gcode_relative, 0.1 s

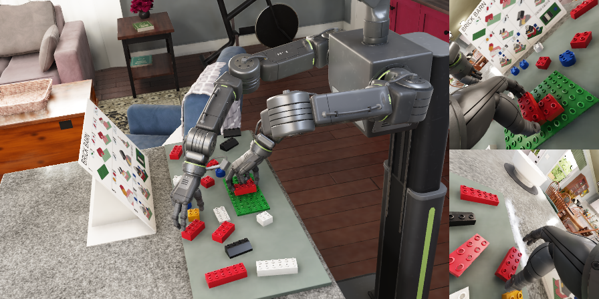R 617 122 67, 0 0 -100, 72 69 0, 77, tips 12 -6 104, 20 84 106, 5 84 105, -8 34 56, -18 33 50. L 442 -3 50, 1 0 -100, -100 0 -1, 58, tips 13 -5 105, 19 -75 105, 5 -75 105, -8 -36 47, -18 -35 43. Base. Camera 670 1156 853, -13 -86 -50, -97 21 -9

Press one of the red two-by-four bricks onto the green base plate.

T1 G91 G1 X0.0 Y0.0 Z0.0 A0.0 B0.0 C0.0 S77.2
T2 G91 G1 X0.0 Y0.0 Z0.0 A0.0 B0.0 C0.0 S43.5
T2 M100 (thumb) -0.4 1.5 0.1
